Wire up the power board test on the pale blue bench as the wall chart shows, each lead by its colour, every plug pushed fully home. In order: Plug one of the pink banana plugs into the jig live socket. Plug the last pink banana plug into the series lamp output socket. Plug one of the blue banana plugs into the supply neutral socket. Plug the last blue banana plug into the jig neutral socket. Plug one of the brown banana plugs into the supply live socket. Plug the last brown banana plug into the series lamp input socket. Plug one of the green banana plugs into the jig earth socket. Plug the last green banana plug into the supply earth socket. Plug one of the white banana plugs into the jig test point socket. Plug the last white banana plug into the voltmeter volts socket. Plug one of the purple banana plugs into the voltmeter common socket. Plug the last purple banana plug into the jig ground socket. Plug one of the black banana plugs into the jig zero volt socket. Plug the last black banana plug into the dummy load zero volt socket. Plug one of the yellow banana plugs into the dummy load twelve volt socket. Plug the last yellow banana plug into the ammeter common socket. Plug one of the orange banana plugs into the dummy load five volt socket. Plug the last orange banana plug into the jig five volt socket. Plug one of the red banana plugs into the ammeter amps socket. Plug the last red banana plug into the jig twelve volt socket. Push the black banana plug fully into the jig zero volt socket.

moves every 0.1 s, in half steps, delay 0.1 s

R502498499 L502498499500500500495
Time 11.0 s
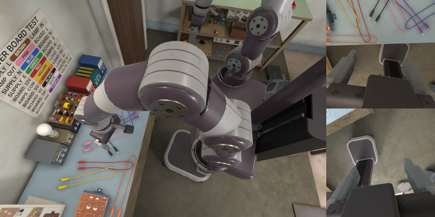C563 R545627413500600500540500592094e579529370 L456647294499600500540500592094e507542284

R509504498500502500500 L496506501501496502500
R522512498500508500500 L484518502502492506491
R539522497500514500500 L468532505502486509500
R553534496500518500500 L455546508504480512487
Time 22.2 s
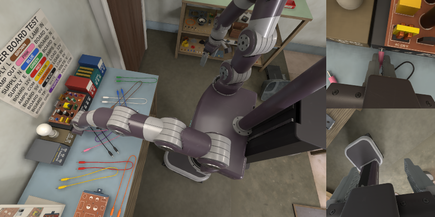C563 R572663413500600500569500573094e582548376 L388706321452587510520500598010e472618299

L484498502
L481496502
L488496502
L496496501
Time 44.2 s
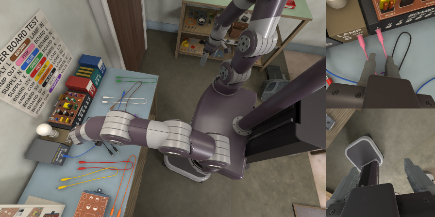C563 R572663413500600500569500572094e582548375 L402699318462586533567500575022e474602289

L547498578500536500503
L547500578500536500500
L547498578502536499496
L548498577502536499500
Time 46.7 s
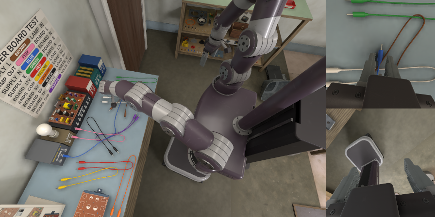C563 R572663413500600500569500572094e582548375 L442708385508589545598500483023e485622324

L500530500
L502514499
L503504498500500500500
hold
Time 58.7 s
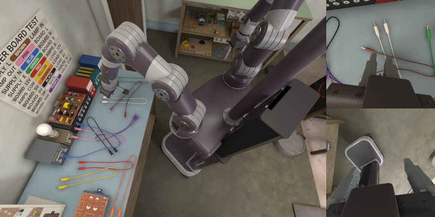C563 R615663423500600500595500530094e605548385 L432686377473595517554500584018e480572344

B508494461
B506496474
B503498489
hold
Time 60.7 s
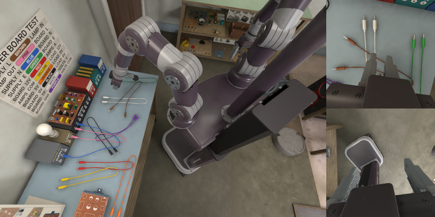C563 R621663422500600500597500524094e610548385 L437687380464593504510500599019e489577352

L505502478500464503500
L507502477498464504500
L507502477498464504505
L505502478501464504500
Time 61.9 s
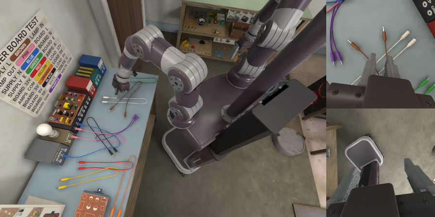C563 R621663422500600500597500524094e610548385 L441691366467590473436500577022e492584353

L510508477497464502500
L510510477497466502500
L510510477498466501500
L508510478498464501504
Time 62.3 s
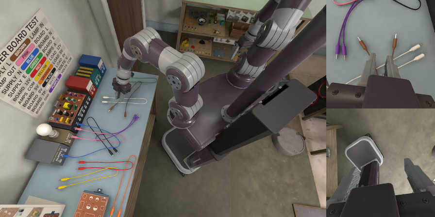C563 R621663422500600500597500524094e610548385 L444694360476589462416500554022e490587354

L508512478497464502500
L511514478497464502497
L511514478497466502500
L511516478497466500500
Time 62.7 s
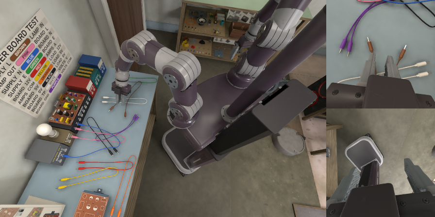C563 R621663422500600500597500524094e610548385 L445697356484588455405500532022e487591355

L509516480497466500500
L509518480497466502500
Re502500499 L511518481497468502500e477514503
L510516484497472500500e475512504
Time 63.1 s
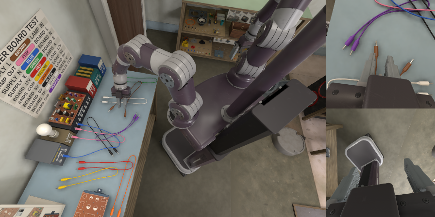C563 R621663422500600500597500524094e610548385 L448701352498587451400500504022e482595356

L507512487499478498500e483510501
L505508491500486500500e492508499
Le497504500
hold
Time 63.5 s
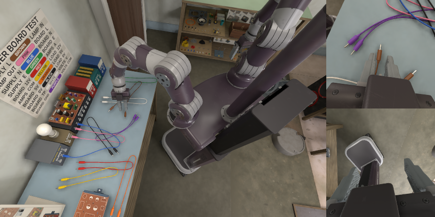C563 R621663422500600500597500524094e610548385 L449703350503587450400500495022e480597356

hold
L501516494500500500500
L500536487
L500544487
L501544494
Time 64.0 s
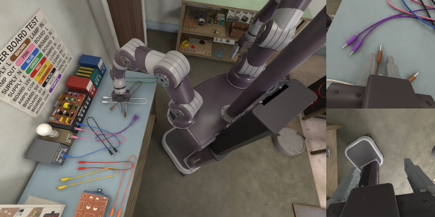C563 R621663422500600500597500524094e610548385 L448708349503587450400500495022e478602356

L502530499
L502514499
L502504499
hold
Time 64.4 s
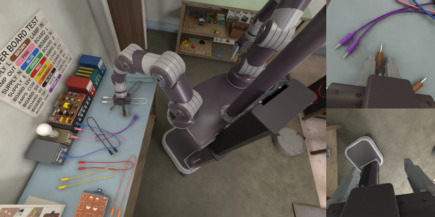C563 R621663422500600500597500524094e610548385 L448714348503587450400500495022e477606357

hold
L500498500500500500477
hold
hold
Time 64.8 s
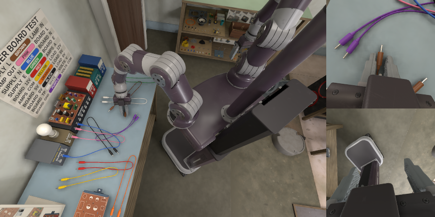C563 R621663422500600500597500524094e610548385 L448714348503587450400500495011e477606357

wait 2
L502494499
L502490499
L502492499
hold
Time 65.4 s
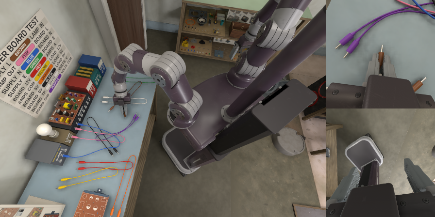C563 R621663422500600500597500524094e610548385 L449713348503587450400500495011e477605356

hold
L501482504
L499464508
L501444504500508500500
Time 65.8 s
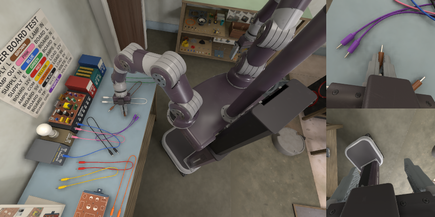C563 R621663422500600500597500524094e610548385 L448709350502587450400500495011e478602356

L500428497500516500500
L500420487500524500500
L498418478499530498500
L497420474499532498500
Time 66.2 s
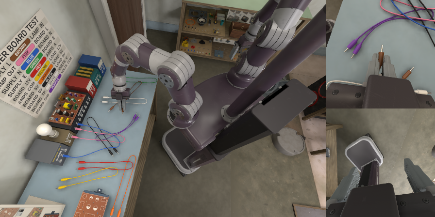C563 R621663422500600500597500524094e610548385 L448693348493587451401499513011e485587352

L495424471497532500500
L490432465497532500500
L486440460499532498500
L480452455499534498500
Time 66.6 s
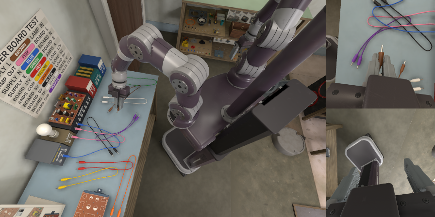C563 R621663422500600500597500524094e610548385 L446679342482587454406500535011e494575343

L476462450500534497500
Re499500498 L473468447502534496500e510466461
L471474447501534494500e504470463
Re500498500 L469482445502534493500e500476464
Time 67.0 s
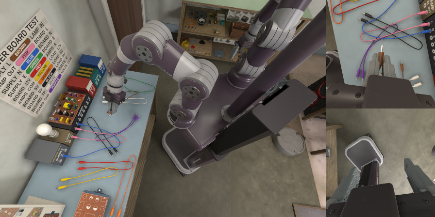C563 R621663422500600500597500524094e610548385 L440671329473588461421502561011e497567334

L465488443505536493500
L464492439506536495500
L463494437506534495500
L460498437508534497500
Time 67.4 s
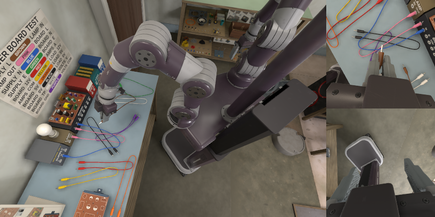C563 R621663422500600500597500524094e610548385 L433669318468591472438502578011e495564325

L459500435508534497500
L456502435506532498500
L455506434504530499500
L454508432501528502500
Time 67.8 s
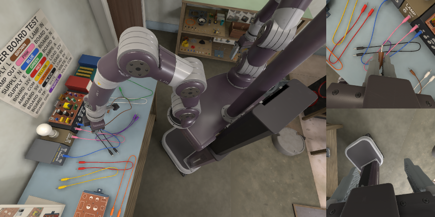C563 R621663422500600500597500524094e610548385 L424670303466593486460499591011e485562315

L451512432498528504500
L448518434497528505500
L446524435493528508500
L444532439492526509500
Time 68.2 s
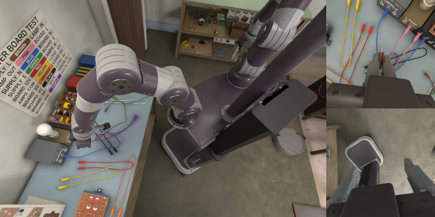C563 R621663422500600500597500524094e610548385 L413673288461592492480500598011e476568304

L441542448495526509500
L438554460496528511500
L438564470497528512500
L440570479500524513500
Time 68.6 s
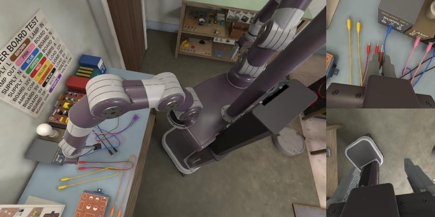C563 R621663422500600500597500524094e610548385 L400684277455589497501504600011e469584296

L442572488503524513500
L449568497505520509500
L457560501507514502500
L470544504506508501500
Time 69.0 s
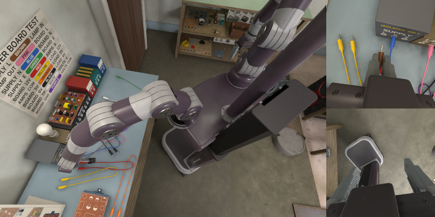C563 R621663422500600500597500524094e610548385 L388700274450587507517502599011e462604291

L482530506503504500500
L492514506
hold
hold
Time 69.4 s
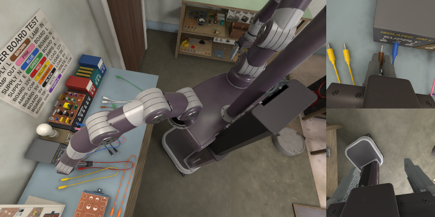C563 R621663422500600500597500524094e610548385 L385706275451587510520500598011e460609290

hold
hold
hold
hold
L502498503
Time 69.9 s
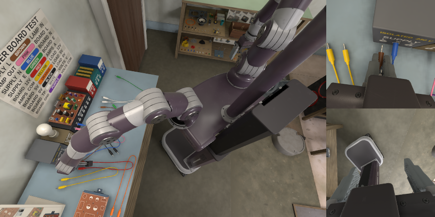C563 R621663422500600500597500524094e610548385 L384706275451587510520500598011e460609290

hold
hold
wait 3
L497496500
L493496498
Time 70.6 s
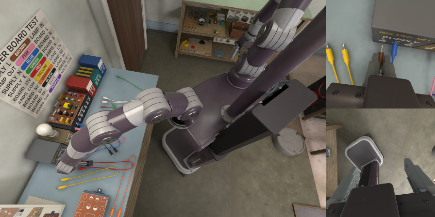C563 R621663422500600500597500524094e610548385 L384706275451587510520500598011e460610290

L492498499
L492498503
L491498505
L490498503
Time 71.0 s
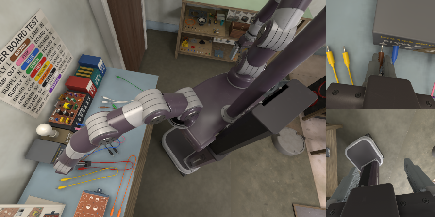C563 R621663422500600500597500524094e610548385 L382706275451587510520500598011e459611291

L490498503
L488496502
L488496502
L488496502
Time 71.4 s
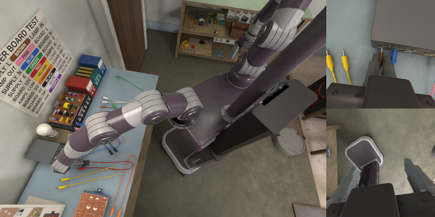C563 R621663422500600500597500524094e610548385 L380706276451587510520500598011e458612291

L487496503
L484496502
L481496502
L486496501
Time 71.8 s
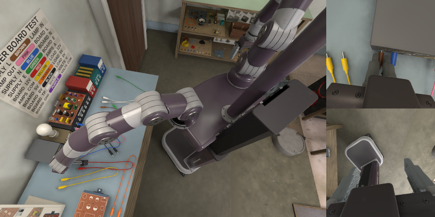C563 R621663422500600500597500524094e610548385 L379706276452587510520500598011e457614291

L494496499
L500496500
hold
hold
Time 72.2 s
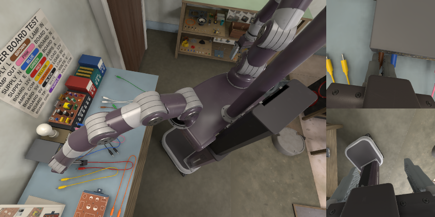C563 R621663422500600500597500524094e610548385 L378706276451587510520500598011e457613291

L498496501501500502514
L498496501501500502508
L503498500
L507484499
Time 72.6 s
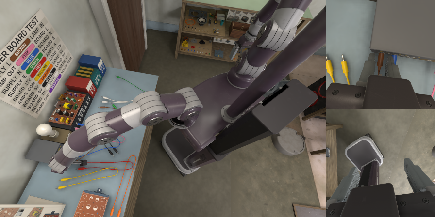C563 R621663422500600500597500524094e610548385 L378706276451586510520500598019e457613291

L516466500
L525458521500498500500
L534460549500496500500
L540472576499494498504
